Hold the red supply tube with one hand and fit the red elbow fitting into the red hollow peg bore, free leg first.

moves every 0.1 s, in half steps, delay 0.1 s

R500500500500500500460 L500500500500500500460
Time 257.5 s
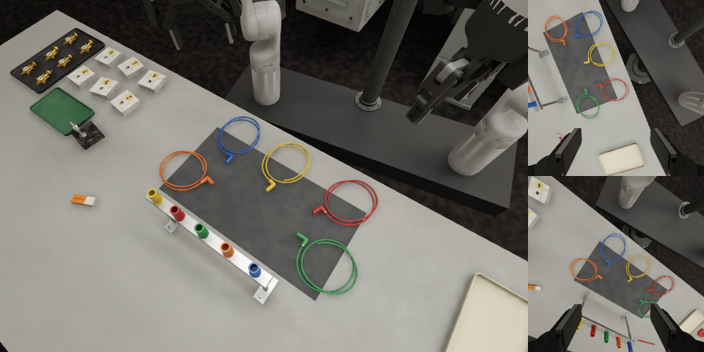C562 R470586365508599491600492501085e491523443 L556586325487599503584510553085e633523361

R496500498501504497460 L503514501503500501460
R493502493498512494460 L506536501507500503460
R488504486498520487500 L508562497511498505500
R485504481498526482460 L511582498513498506500
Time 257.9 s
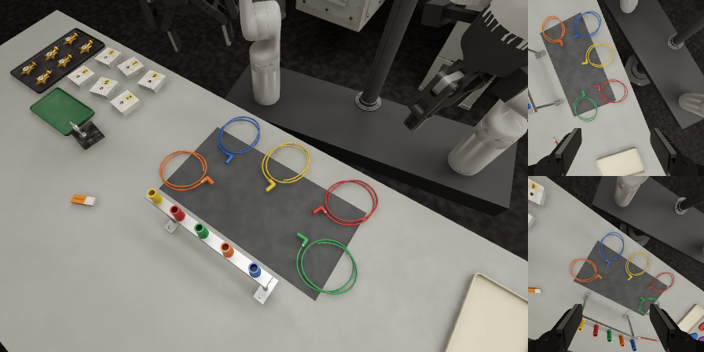C562 R469586364512599490599488495079e491523442 L557592325485599507584509553085e634523361

R480506477498530479460 L512592500514500507460
R481504479498530479500 L514594503514500507465
R483508478500530478500 L513594501516498506500
R485508477500528478500 L511596502517498508500
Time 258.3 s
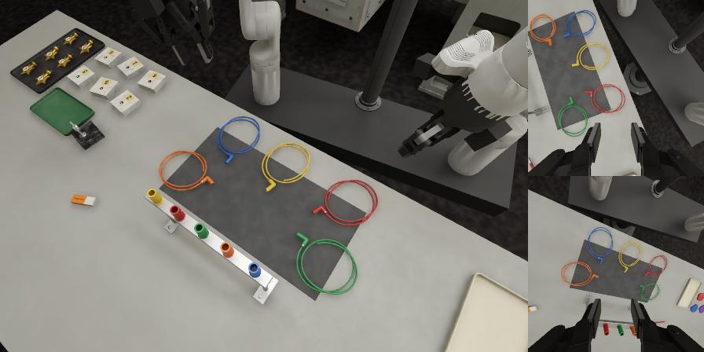C562 R465587359524596486592473473035e491523434 L560613325481597518584506555036e635523361

R486510476502528477500 L509594503515498509500
R487510477502528477500 L509594506514498507500
R487514477505528478500 L504596507516498506500
R492514477505528478500 L504596509516498506500
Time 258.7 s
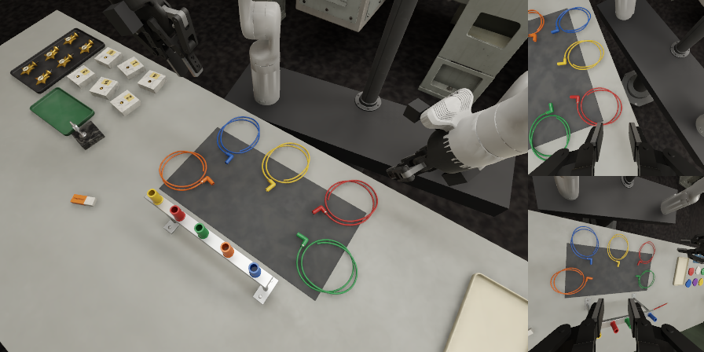C562 R462590354536591481578459453033e490524424 L561634326476593529583503556035e629524355

R493514478505526478500 L500586512513498506500
R495512484504522481500 L498572511511500505500
R498512487505516485500 L497558509509500503500
R500508488502512489500 L497542509508498504500e470514469
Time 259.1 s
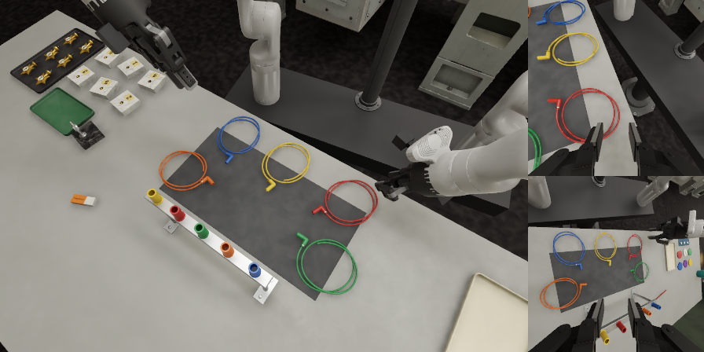C562 R461593349546586477561450438033e486526416 L561652329473588539582500557035e620528344

R498506494501506494500 L494524506
R499500498501502497500
L500500500500500500500
hold
